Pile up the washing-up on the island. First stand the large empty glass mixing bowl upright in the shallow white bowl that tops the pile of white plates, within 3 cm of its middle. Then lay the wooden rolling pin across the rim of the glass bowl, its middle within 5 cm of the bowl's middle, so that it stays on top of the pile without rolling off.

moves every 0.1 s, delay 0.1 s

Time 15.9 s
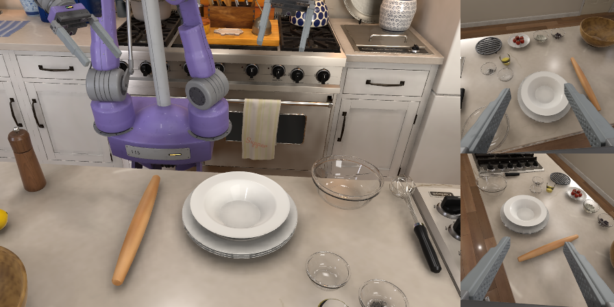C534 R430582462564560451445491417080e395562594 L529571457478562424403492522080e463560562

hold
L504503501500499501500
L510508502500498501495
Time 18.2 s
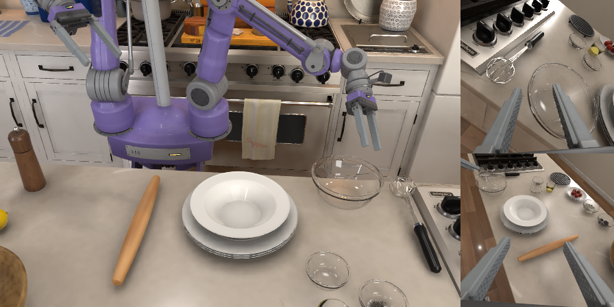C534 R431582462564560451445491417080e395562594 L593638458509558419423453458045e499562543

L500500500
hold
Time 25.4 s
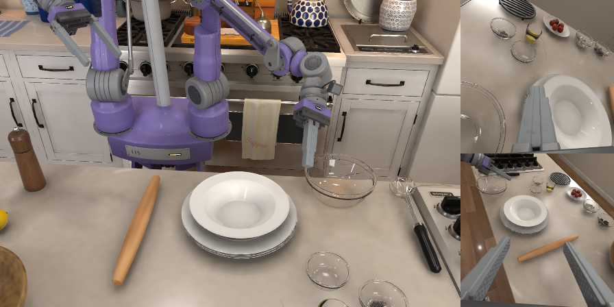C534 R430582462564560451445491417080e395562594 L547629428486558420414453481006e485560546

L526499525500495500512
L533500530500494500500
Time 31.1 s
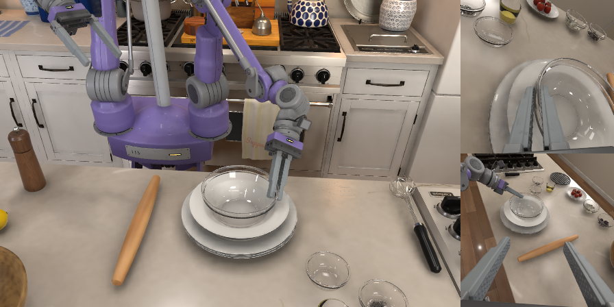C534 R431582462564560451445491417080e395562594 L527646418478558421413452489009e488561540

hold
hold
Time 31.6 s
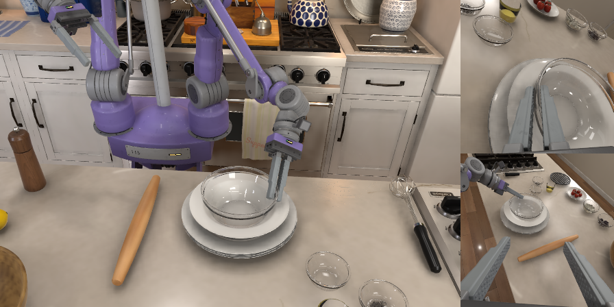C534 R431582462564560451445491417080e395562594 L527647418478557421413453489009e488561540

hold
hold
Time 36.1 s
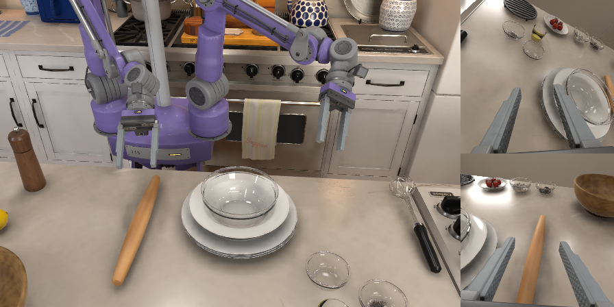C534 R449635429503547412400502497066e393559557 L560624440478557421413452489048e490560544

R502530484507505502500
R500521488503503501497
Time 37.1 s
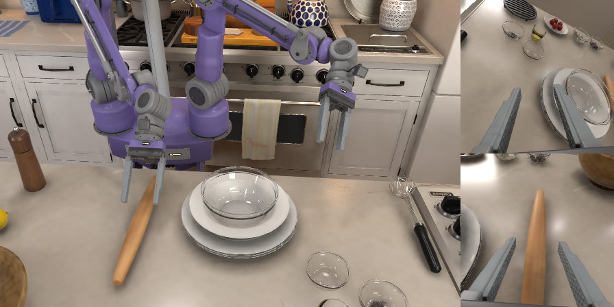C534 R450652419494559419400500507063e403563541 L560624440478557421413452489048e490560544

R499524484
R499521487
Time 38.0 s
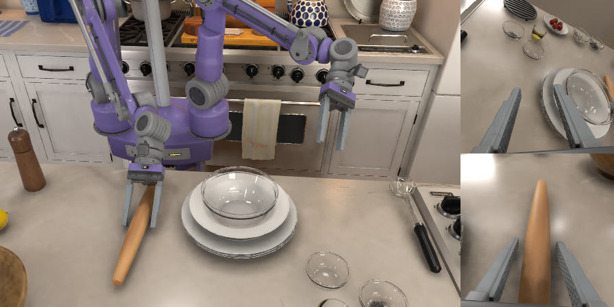C534 R450663413494559419400500507055e409568531 L560624440478557421413452489048e490560544

R500500500500500500460
hold
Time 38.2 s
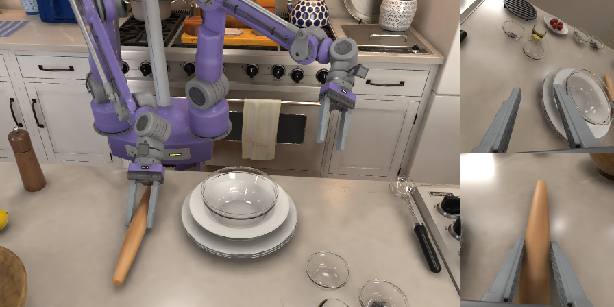C534 R450663413494559419400500507036e409568531 L560624440478557421413452489048e490560544

hold
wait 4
R500493500
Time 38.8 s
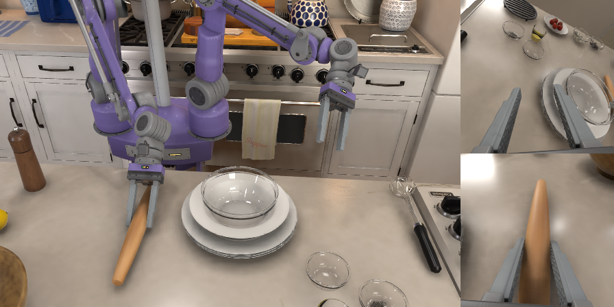C534 R450663413494559419400500507036e409568531 L560624440478557421413452489048e490560544

R500484500
R500474500
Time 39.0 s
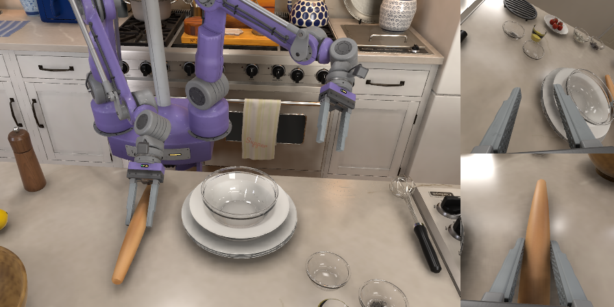C534 R450660412494559420400500507036e408567533 L560624440478557421413452489048e490560544

R501466500
R504458501499497500500
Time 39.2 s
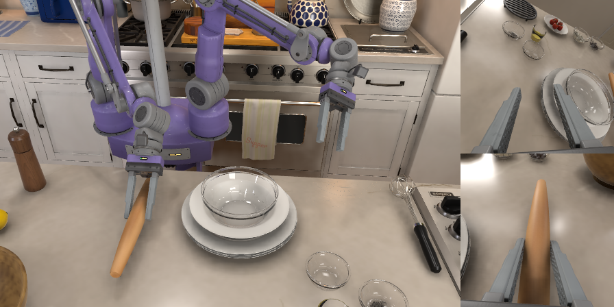C534 R450655412494559420400500507036e407566534 L560624440478557421413452489048e490560544

R509453501499493500500
R520453502500489500500
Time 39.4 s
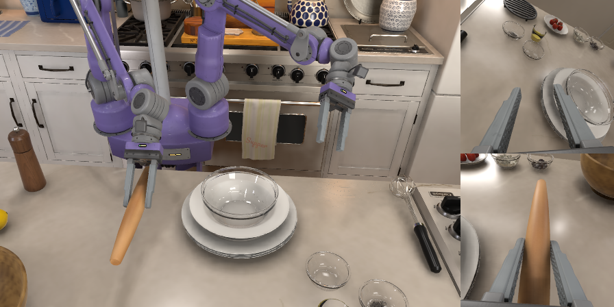C534 R452642413498559419400500502036e402563541 L560624440478557421413452489048e490560544

R531458503500487500500
R542469504499486500500
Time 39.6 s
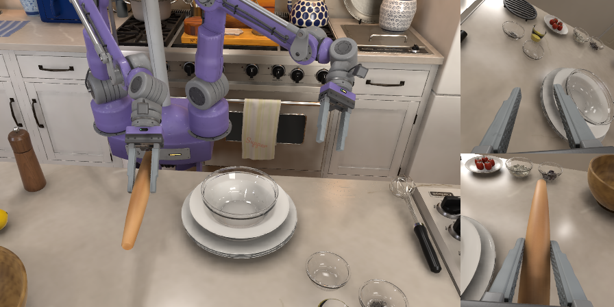C534 R458633413506560420400500492036e401562545 L560624440478557421413452489048e490560544

R551481504499486500500
R555490505500486499500
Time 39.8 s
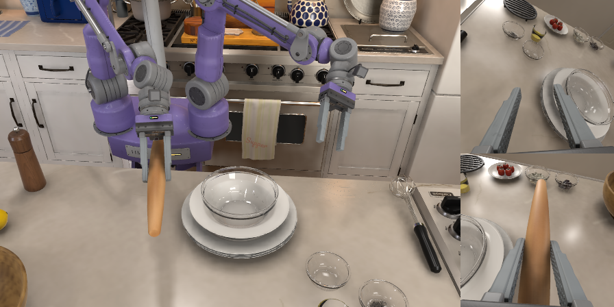C534 R469629414514559421402499482036e402562544 L560624440478557421413452489048e490560544

R556495506500486499500
R555499506500486500500
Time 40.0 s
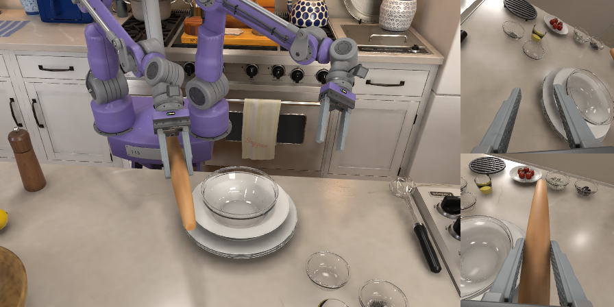C534 R478628415521559422403500474036e403562543 L560624440478557421413452489048e490560544

R555502506499487500500
R550504505500490500500
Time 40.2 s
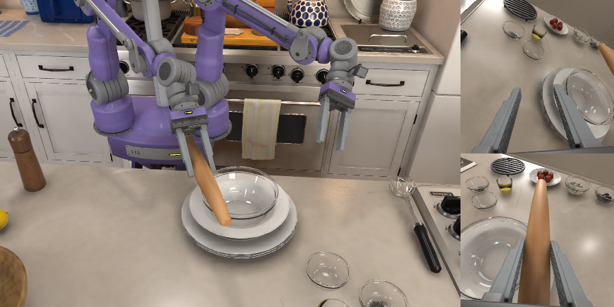C534 R494628417530559425407500462036e408564539 L560624440478557421413452489048e490560544

R543507505500493500500
R532509504
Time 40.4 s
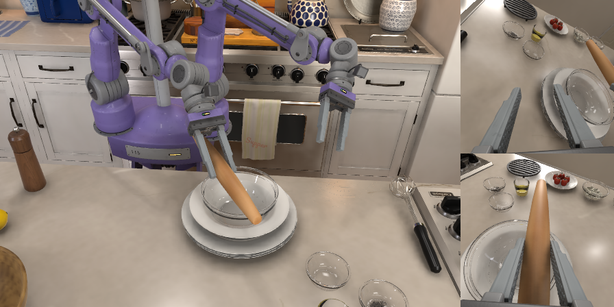C534 R503629418534559427410499457036e412566536 L560624440478557421413452489048e490560544

R520509503
R509505501
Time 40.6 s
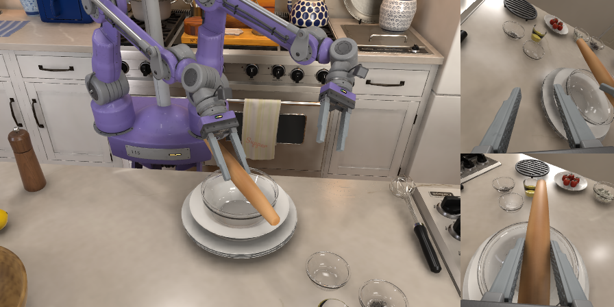C534 R508631418535559427410499457036e415568535 L560624440478557421413452489048e490560544

hold
hold
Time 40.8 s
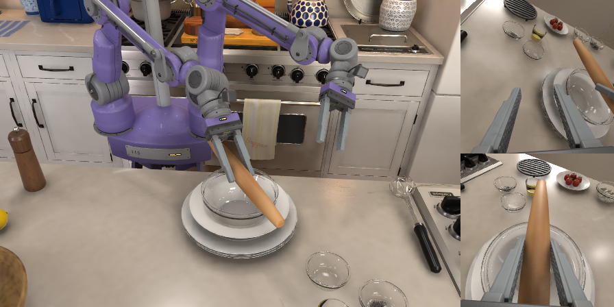C534 R509632418535559427410500456036e416568534 L560624440478557421413452489048e490560544

hold
hold
R499505500
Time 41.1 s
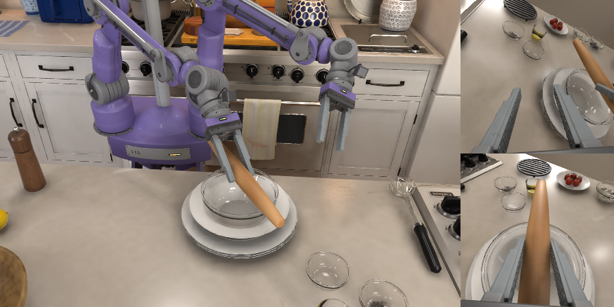C534 R509632419535559427410500456036e416568534 L560624440478557421413452489048e490560544

R499511500
R499512500499500500500
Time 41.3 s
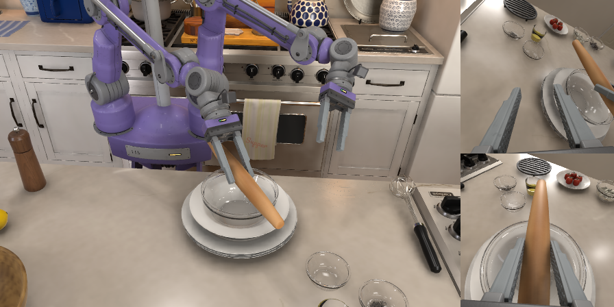C534 R509633418535559427410500456036e416568534 L560624440478557421413452489048e490560544

R500511500
R500508500
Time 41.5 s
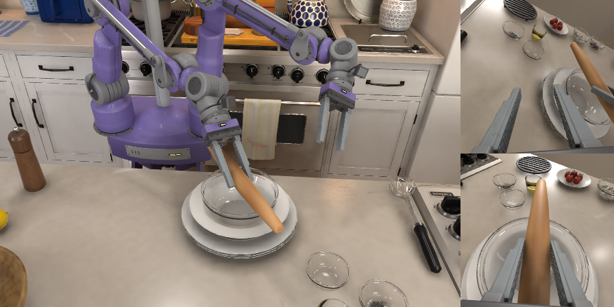C534 R508636418535558427410499456036e416568534 L560624440478557421413452489048e490560544

R500505500
R500502500
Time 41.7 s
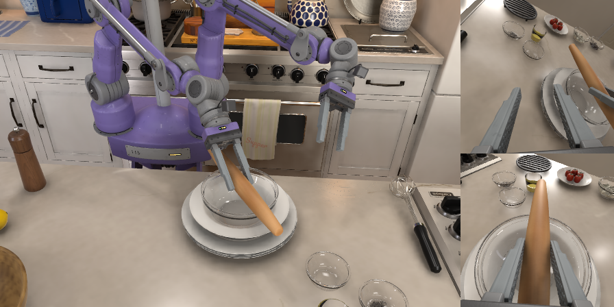C534 R509638418535558427410499456036e417569533 L560624440478557421413452489048e490560544

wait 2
R500500500500500500516
hold
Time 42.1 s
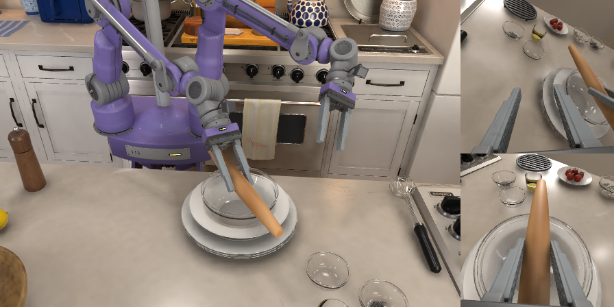C534 R509638418535558427410499456036e417569533 L560624440478557421413452489048e490560544

hold
hold
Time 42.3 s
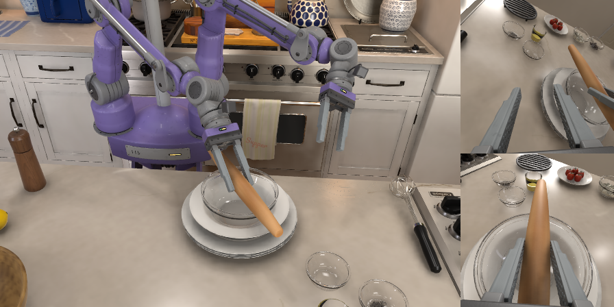C534 R509638418535559427410499456050e417569533 L560624440478557421413452489048e490560544

hold
hold
R499495502
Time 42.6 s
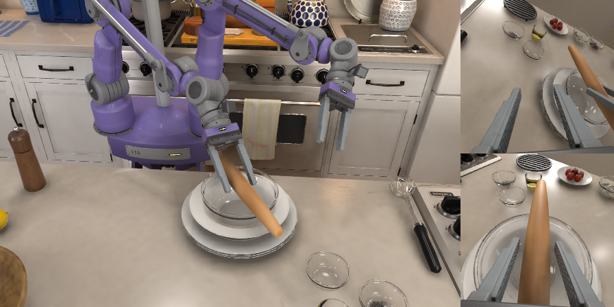C534 R509638418535558427410499456052e417569533 L560624440478557421413452489048e490560544

R497487506
R495478511500500500505
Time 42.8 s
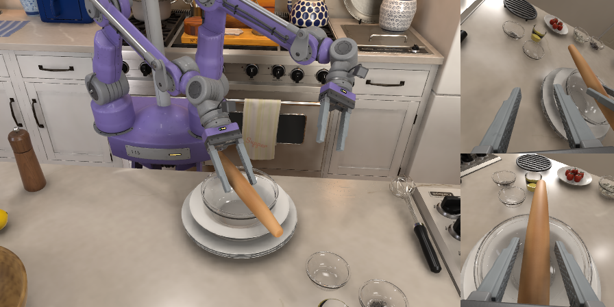C534 R508637419535558427410499456052e417569533 L560624440478557421413452489048e490560544

R493469516
R490465522500500500510
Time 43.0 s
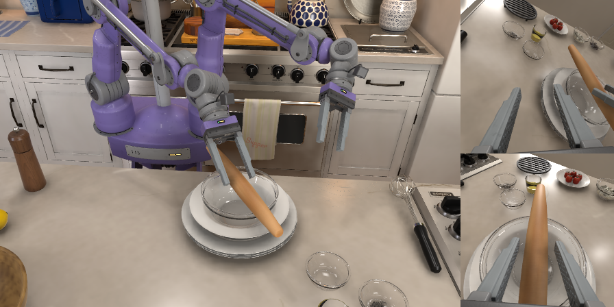C534 R507631422535559427410499456056e412566538 L560624440478557421413452489048e490560544

R487464527
R486466529499500500504
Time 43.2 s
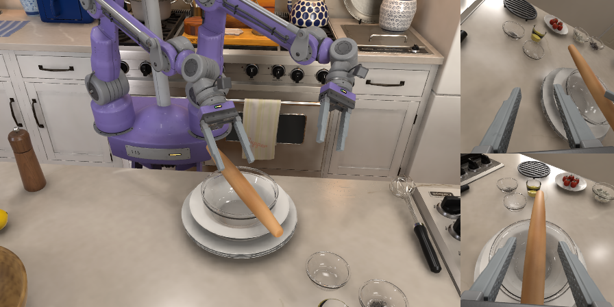C534 R505625426535559427410499456062e410564540 L560624440478557421413452489048e490560544

R486470529
R488477525500500500500
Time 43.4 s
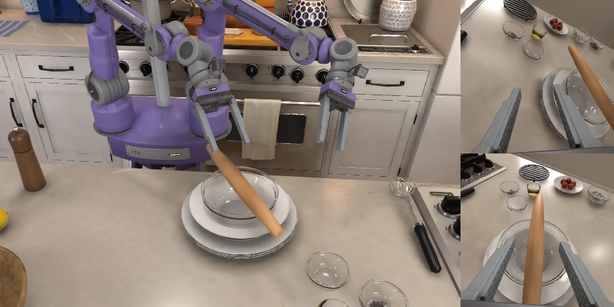C534 R502618432535558427410499456066e404562546 L560624440478557421413452489048e490560544

R491483519
R494490512
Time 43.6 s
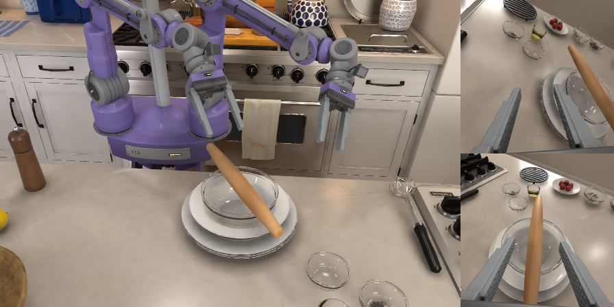C534 R499611439535558427410499456066e398560552 L560624440478557421413452489048e490560544

hold
R500500501500500500503
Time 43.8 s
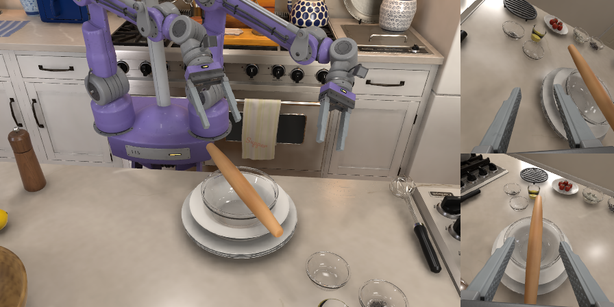C534 R498610441535558427410499456066e397560553 L560624440478557421413452489048e490560544

hold
hold
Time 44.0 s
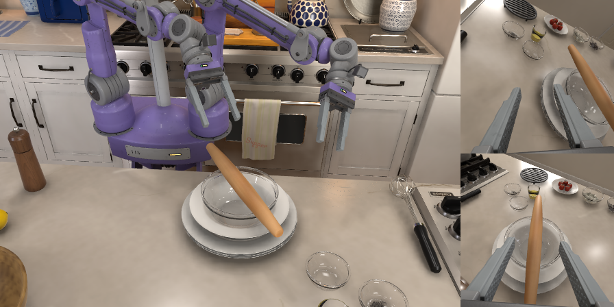C534 R498610441535558427410499456066e397559553 L560624440478557421413452489048e490560544

hold
hold
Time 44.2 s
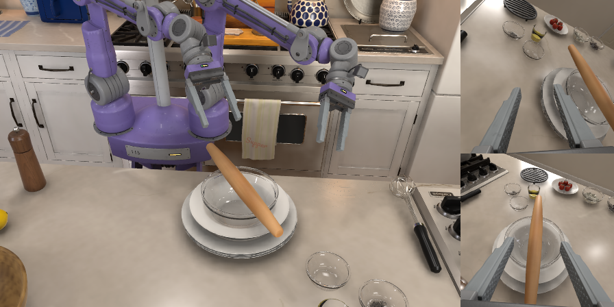C534 R498610441535558427410499456069e397559553 L560624440478557421413452489048e490560544

hold
hold
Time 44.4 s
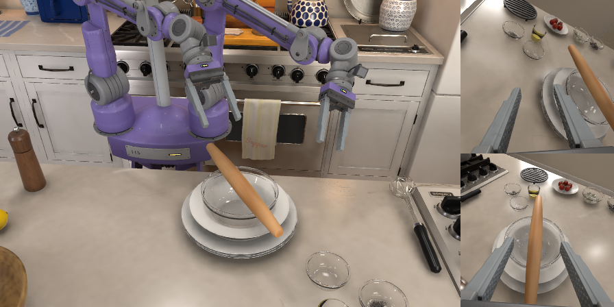C534 R498610441535558427410499456069e397559553 L560624440478557421413452489048e490560544

hold
hold
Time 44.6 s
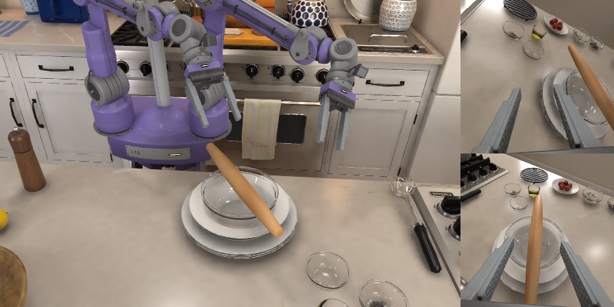C534 R498610441535558427410499456069e397559553 L560624440478557421413452489048e490560544

hold
hold
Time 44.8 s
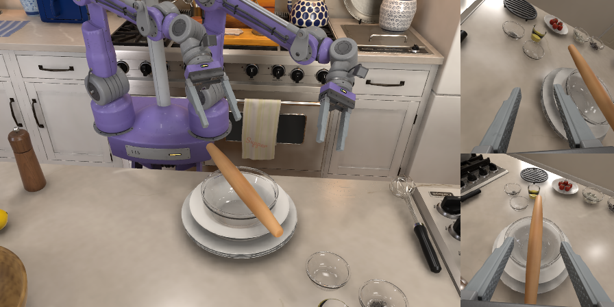C534 R498610441535558427410499456069e397559553 L560624440478557421413452489048e490560544

hold
hold
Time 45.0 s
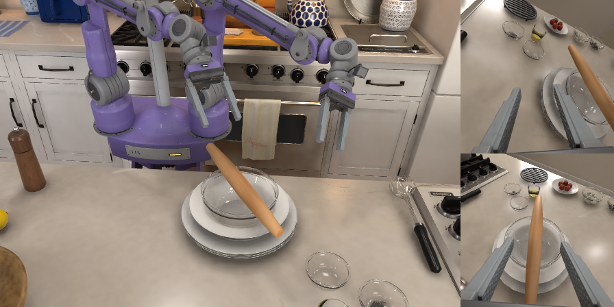C534 R498610441535558427410499456069e397559553 L560624440478557421413452489048e490560544

done
